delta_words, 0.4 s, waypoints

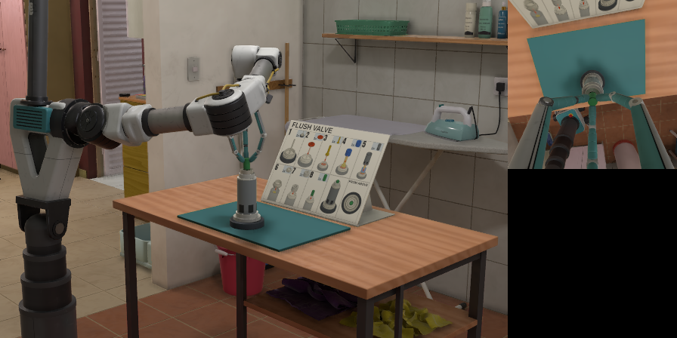R -23 454 2173, 0 100 0, 7 0 -100, 14, tips 0 -13 199, 12 7 199, -12 7 199. Base. Camera 671, 0 22 98, 100 0 0

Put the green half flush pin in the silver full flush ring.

R down 20 close 14t500511496i486492494m514492495 B500500500
